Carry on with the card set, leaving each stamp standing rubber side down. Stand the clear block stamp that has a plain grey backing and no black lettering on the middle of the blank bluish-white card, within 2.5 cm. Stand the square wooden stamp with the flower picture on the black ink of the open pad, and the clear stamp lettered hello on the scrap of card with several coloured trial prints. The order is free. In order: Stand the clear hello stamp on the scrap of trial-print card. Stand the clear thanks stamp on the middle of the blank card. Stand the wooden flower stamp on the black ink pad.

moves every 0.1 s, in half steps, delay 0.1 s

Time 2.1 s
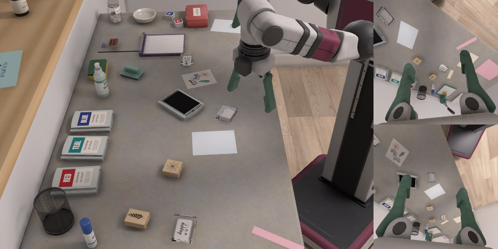C542 R542673536500600500569500428100e548596591 L533667451500600500569500428100e590631454

hold
R488502496498508500500
R471504493494520499500
R449508490490536498500
R429516491486550500500
R417522497486558498500
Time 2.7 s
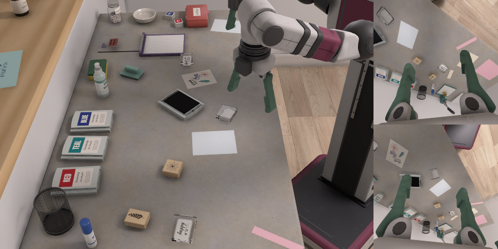C542 R529676534500600491543492410100e543602594 L533667451500600500569500428100e590631454

R414526507486562498477
R416530517490564498500
R421534526492562497500
R424538534493562495500
R428544543495564495500
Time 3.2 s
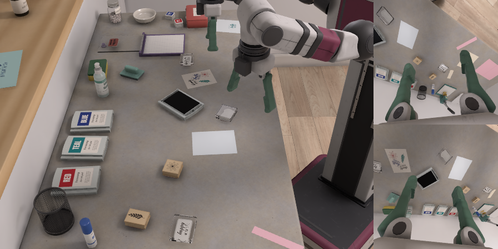C542 R509684539498599483491483402077e537617600 L533667451500600500569500428100e590631454

R433550552497564495500
R438554559499564494500
R445556566501564494500
R454558574503562494500e504518513
R465558578503558494500e504514511
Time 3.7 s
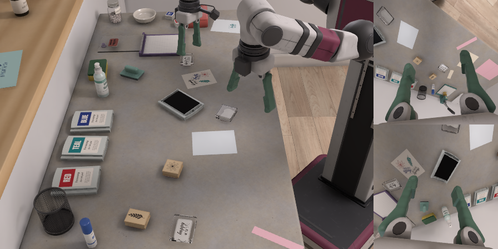C542 R492700559495599485432485429077e536630606 L533667451500600500569500428100e590631454

R473558581505556493500e511532520
R481560584507556493500e511544522
R486560587507556493500e515542523
R496558588507554493500
R504556588509550493500
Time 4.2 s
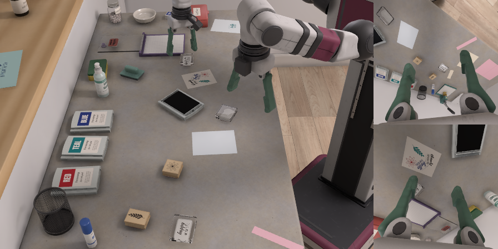C542 R488715580496600491406493468077e540640612 L533667451500600500569500428100e590630454

R509550582509546493500
R512544575509542493500
R515536561509532495500
R513526545507522497500
R508516526504514499500
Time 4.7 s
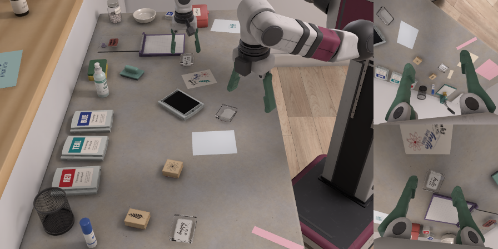C542 R491727599500600499400500502077e544648616 L533667451500600500569500428100e590630454

R503504509
hold
hold
R500502500
R500518500
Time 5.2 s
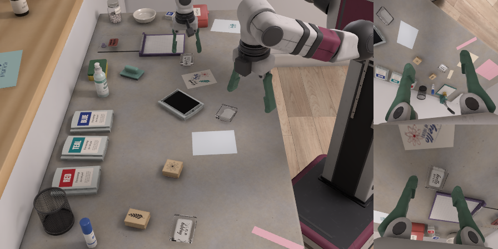C542 R492728600500600500400500504077e544648616 L533667451500600500569500428100e590630454

R500534500502500500488
R500540498
R500538498500500500479
R502532500
R502522500
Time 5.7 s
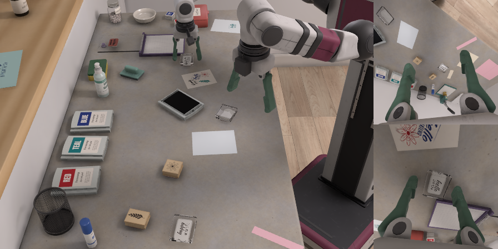C542 R492737600500600500400500504074e545660615 L533667451500600500569500428100e590630454

R500510498
hold
hold
R500500500500500500480
hold
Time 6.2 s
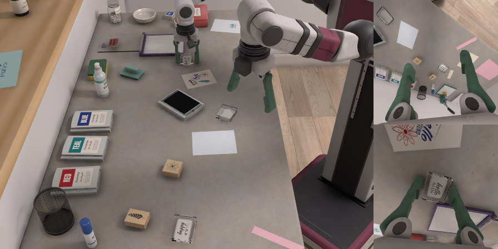C542 R492739600500600500400500504052e545661615 L533667451500600500569500428100e590630454

hold
hold
hold
hold
R502480498
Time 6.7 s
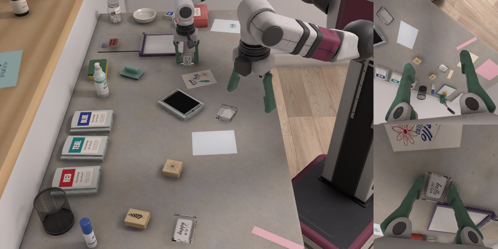C542 R492739600500600500400500504051e545661615 L533667451500600500569500428100e590630454

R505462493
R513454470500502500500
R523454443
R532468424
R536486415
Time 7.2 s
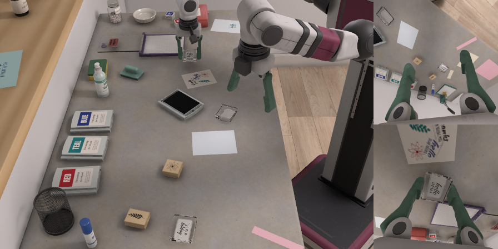C542 R498728586499600501400499505051e543648615 L533667451500600500569500428100e590630454

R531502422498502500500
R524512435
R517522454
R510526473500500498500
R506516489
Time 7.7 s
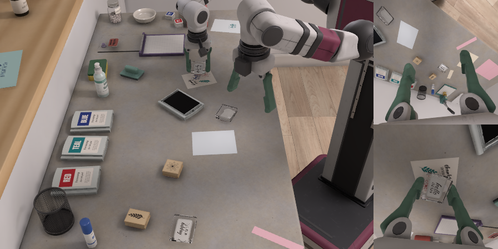C542 R503733573500600500400500506048e542659613 L533667451500600500569500428100e590630454

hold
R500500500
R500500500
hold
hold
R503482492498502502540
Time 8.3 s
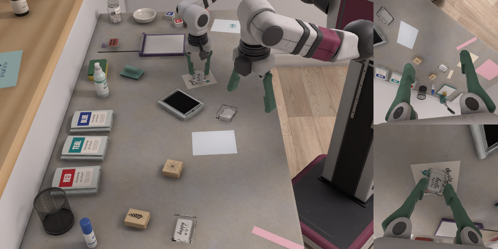C542 R503733573500600500400500506036e542660613 L533667451500600500569500428100e590630454

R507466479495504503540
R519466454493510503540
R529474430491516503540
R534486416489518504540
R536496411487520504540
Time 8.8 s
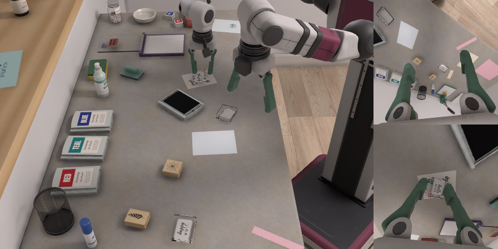C542 R509726558496600494402497517047e540658612 L533667451500600500569500428100e590630454

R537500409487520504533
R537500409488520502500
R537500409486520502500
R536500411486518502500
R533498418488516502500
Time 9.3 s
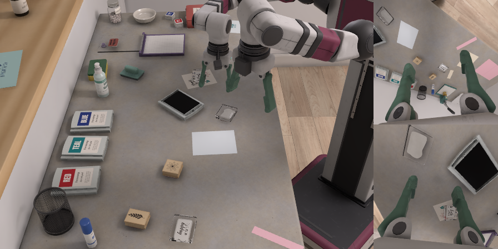C542 R518726536491598484406498534080e539681600 L533667451500600500569500428100e590630454

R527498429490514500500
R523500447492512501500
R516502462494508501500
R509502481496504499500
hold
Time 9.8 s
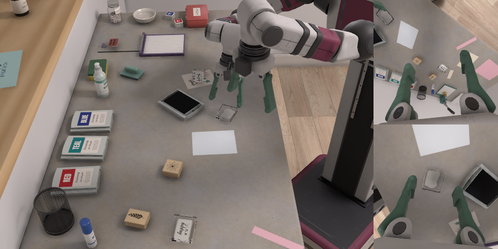C542 R524726520488597477411500545080e541693588 L533667451500600500569500428100e590630454

R500500500
hold
R500502500
R500518500
R500534502500500500488
R500540502
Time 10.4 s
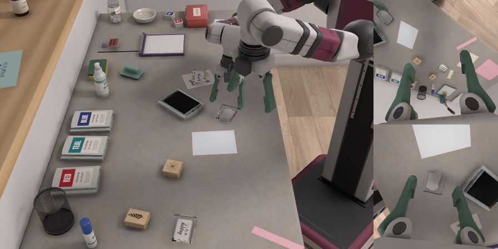C542 R524729520489597477411500545080e544696588 L533667451500600500569500428100e590630454

R500538500500500502479
R500530500
R500522500
R500512500
hold
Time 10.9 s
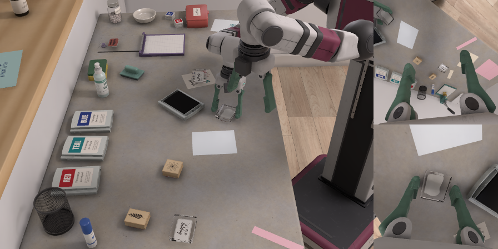C542 R524738520488597477411500545060e549700588 L533667451500600500569500428100e590630454

hold
R502498500500500500480
hold
R500500500
hold
hold
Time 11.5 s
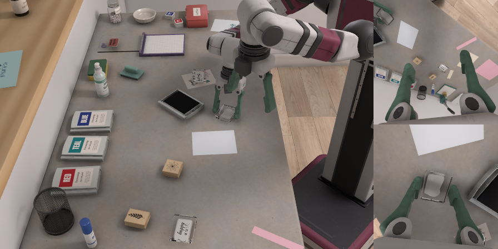C542 R524738520488597477411500545056e549700588 L533667451500600500569500428100e590630454

hold
hold
hold
hold
hold
R499480496
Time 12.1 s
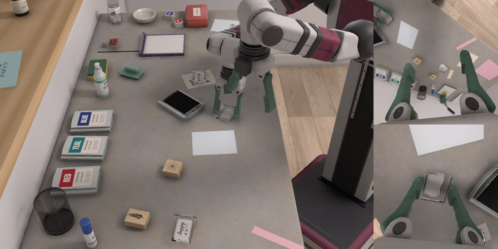C542 R524737520488597477411500545054e549700588 L533667451500600500569500428100e590630454

R496462487500498498500
R488458462
R478464434500496500500
R469478416
R468492410500496500500
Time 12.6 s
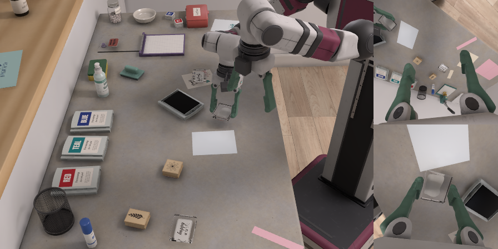C542 R519729507489597477410500543054e541700572 L533667451500600500569500428100e590631454

R471500416500496500500
R475506429500496502500
R482514450
R489518470
R494514487
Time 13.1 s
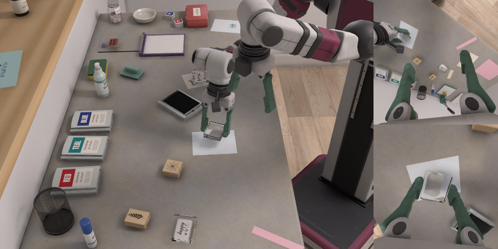C542 R513732490490597477408500540054e541702554 L533667451500600500569500428100e590630454

hold
hold
hold
R500512500
R500524502
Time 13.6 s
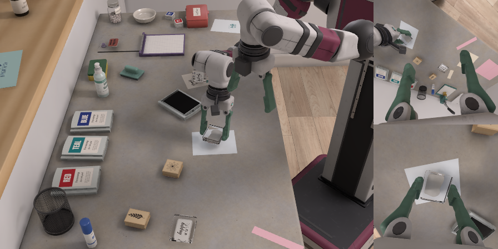C542 R512733490490597477408500540054e541702553 L533667451500600500569500428100e590630454

R500524502
R502520500498500500515
hold
R502502500
hold
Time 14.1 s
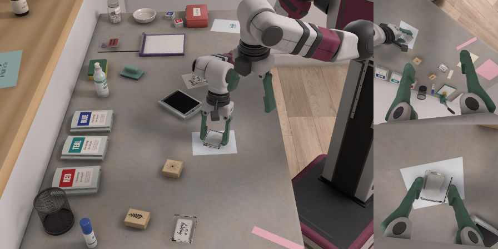C542 R513738490490597476408500540055e543704554 L533667451500600500569500428100e590630454

hold
hold
hold
hold
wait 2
R500478500500500500505
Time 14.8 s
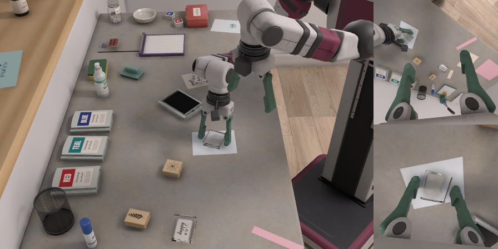C542 R513738490490596476408500540069e543704554 L533667451500600500569500428100e590630454

R496456497
R479446480495498503500
R460448459489494506500
R440468442483492507500
R430488432479492507500
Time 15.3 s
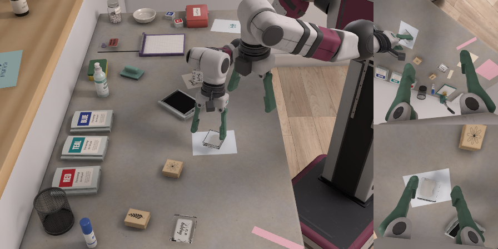C542 R504726482487594468407500537074e536697550 L533667451500600500569500428100e590630454

R426496430476492508500
R428498430476492510500
R435498437478492511500
R442498444482494509500
R454500456485496506500
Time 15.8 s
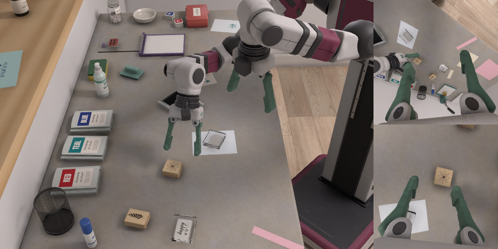C542 R486725464485585450404500529074e530688539 L533667451500600500569500428100e590631454

R469502469489496504500
R484502483493498505500
hold
hold
hold
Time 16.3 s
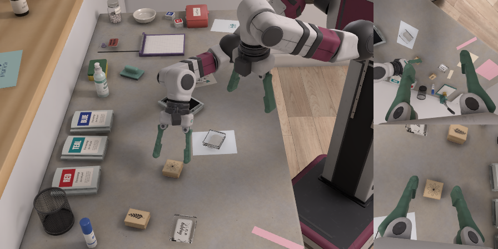C542 R481725460484582445404499528074e529685536 L533667451500600500569500428100e590630454

R500520500
R500538500500500498488
R500542502
R500538502500502500479
R502532500
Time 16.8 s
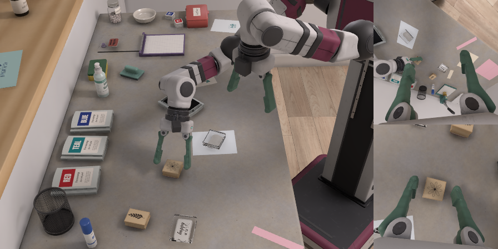C542 R481734460484582445404500528069e530686535 L533667451500600500569500428100e590630454

R502522500
R500510500
hold
hold
R500500500500500500480
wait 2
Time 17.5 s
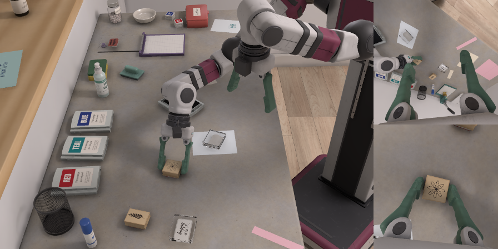C542 R481737460484582445404500529053e531687534 L533667451500600500569500428100e590630454

hold
hold
hold
hold
hold
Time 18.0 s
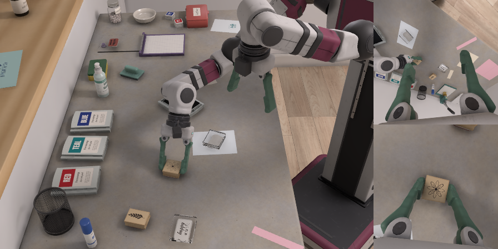C542 R481737460484582445404500529047e531687534 L533667451500600500569500428100e590630454

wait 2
R501478504500498502500
R502456514
R503450545
R506456576
R509472597
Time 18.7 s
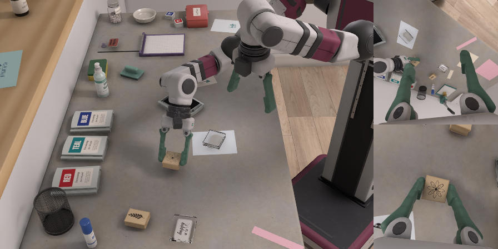C542 R482728467483582445404499528047e530690545 L533667451500600500569500428100e590630454

R509490607
R507500610
R507502608
R509502609500500498500
R509500611
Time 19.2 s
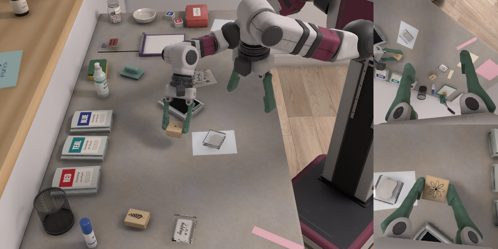C542 R484726496483582445404499528047e532691574 L533667451500600500569500428100e590630454

R507500610
R507500608
R506500600
R505502586
R503502567500502500500
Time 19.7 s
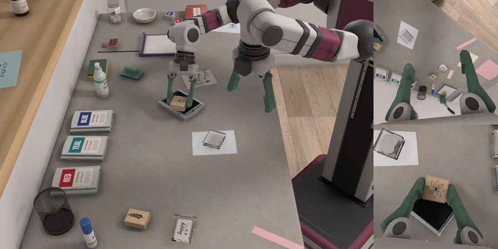C542 R486726525484582445404500528047e538681598 L533667452500600500569500428100e590630454

R502502549
R502502525
hold
hold
hold
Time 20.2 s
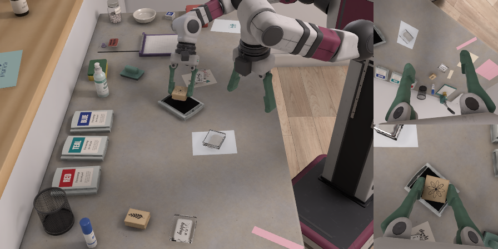C542 R486726534483582445404500529047e540677603 L533667451500600500569500428100e590630454

R502510500
R504520501
R502522500
R500518500
R500514500
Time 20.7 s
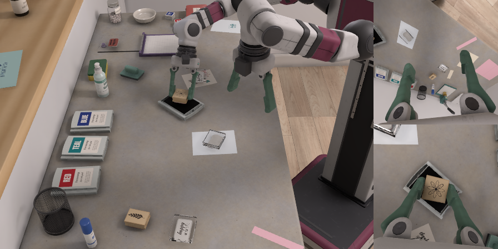C542 R487730534483582445404500529047e541681602 L533667451500600500569500428100e590630454

R500510500500500500515
hold
hold
hold
hold
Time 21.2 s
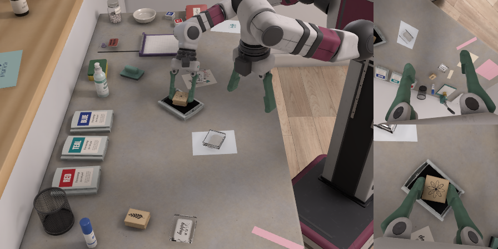C542 R487732534483582445404500529056e541681602 L533667451500600500569500428100e590630454

hold
hold
hold
R502482500500500500538
R502462500
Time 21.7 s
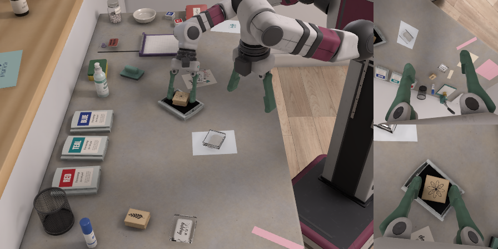C542 R487730534483582445404500529062e541680602 L533667451500600500569500428100e590630454

R502442500
R508428501
R519422505
R533430507
R545454509
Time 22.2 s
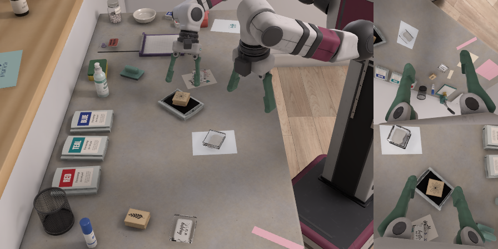C542 R491712535483582445404500529089e539661610 L533667451500600500569500428100e590630454

R553480510
R547494509
R535500508
R518500503
R506500501
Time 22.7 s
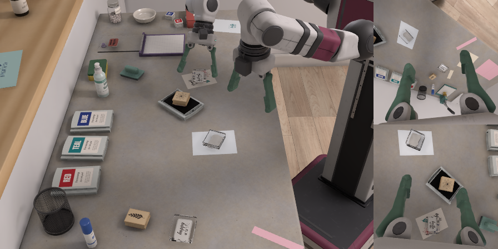C542 R501710537483582445404500529100e541642613 L533667451500600500569500428100e590630454

hold
hold
R500500500
hold
hold
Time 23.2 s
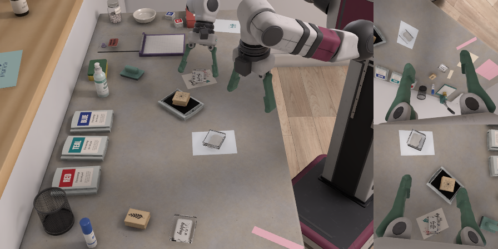C542 R501710537483582445404500529100e541642613 L533667451500600500569500428100e590630454

hold
hold
hold
hold
hold
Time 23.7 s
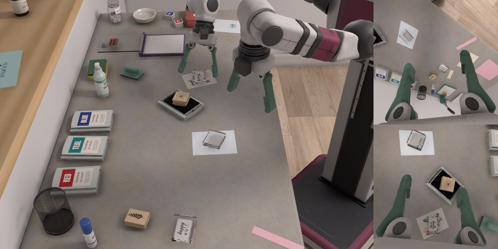C542 R501710537483582445404500529100e541642613 L533667451500600500569500428100e590630454

hold
hold
hold
hold
hold
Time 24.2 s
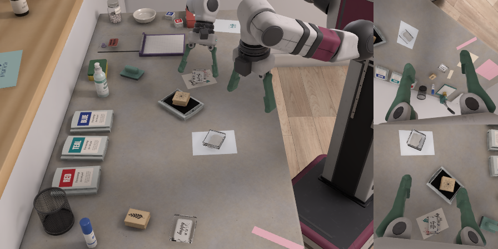C542 R501710537483582445404500529100e541642613 L533667451500600500569500428100e590630454

done
